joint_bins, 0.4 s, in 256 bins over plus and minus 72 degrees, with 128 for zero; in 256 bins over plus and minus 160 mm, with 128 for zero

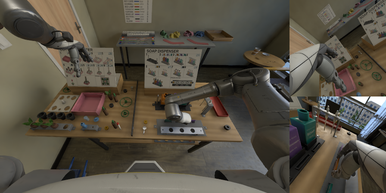R joints 70 46 -102 112 -124 97 8, 453 -259 38, 22 -1 -97, -7 -100 -1, 29, tips 13 18 134, 16 81 136, 6 47 81, -11 44 71. L joints 61 80 -30 118 -103 89 -130, 538 286 425, 0 0 -100, -100 0 0, 104, tips 9 10 133, 25 -112 135, 6 -113 135, -11 -113 131. Torso joints 794. Base. Head 0 50. Camera 133 1 688, 64 0 -77, 0 -100 0

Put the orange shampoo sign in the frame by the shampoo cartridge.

128 128 128 128 128 128 128 30 129 140 126 130 114 125 128 128 125 128 128 126 128 128 128 128 128 128 128 255 128 128 128 128 128 128 128 128 128 128 128 128 128 128 128 128 128 128
